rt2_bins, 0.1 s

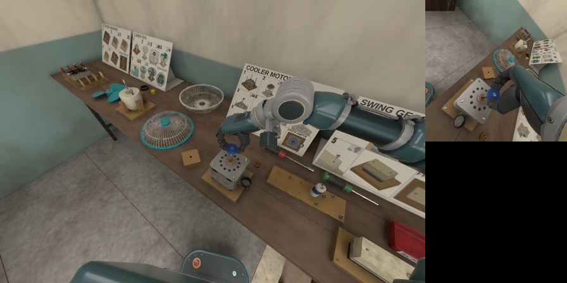R 420 15 198, 0 1 -100, 25 97 1, 28, tips 15 22 124, 24 63 125, 6 66 125, -10 42 56, -22 42 51. Base. Camera 129 12 563, 63 13 -76, 20 -98 0

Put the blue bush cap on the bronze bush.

0 127 128 127 128 128 128 219 128 128 128 128 128 128 128 128 128 128 128 128 128 128 128 128 128 128
